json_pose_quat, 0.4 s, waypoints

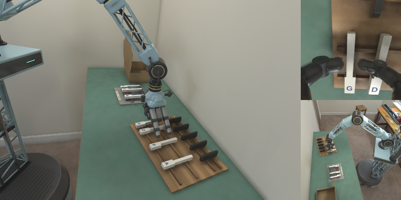R 795 154 37, 0 1 -100, 61 -79 0, 22, tips 0 -24 157, 30 123 159, 0 21 160, -30 125 157. Base. Camera 879 -593 555, -12 87 -47, 98 18 10
{"arm": {"position": [0.795, 0.154, 0.037], "rotation": [0.004, -0.947, -0.320, -0.003], "gripper": 0.022, "thumb": [0.000, -0.024, 0.157], "index": [0.030, 0.123, 0.159], "middle": [0.000, 0.021, 0.160], "ring": [-0.030, 0.125, 0.157]}, "base": [0.000, 0.000, 0.000]}

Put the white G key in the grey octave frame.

{"arm": {"position": [0.794, 0.154, 0.037], "rotation": [0.003, -0.947, -0.320, -0.004], "gripper": 0.012, "thumb": [0.000, -0.019, 0.157], "index": [0.030, 0.126, 0.156], "middle": [0.000, 0.016, 0.160]}}
